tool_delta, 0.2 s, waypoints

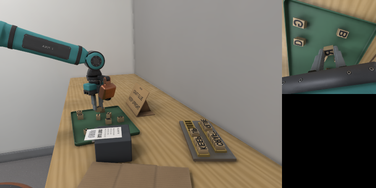R -214 318 924, 1 100 0, 67 -1 74, 25. Base. Camera 1191, 0 27 96, 100 2 0

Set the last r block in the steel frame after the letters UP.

R474507478500500485475
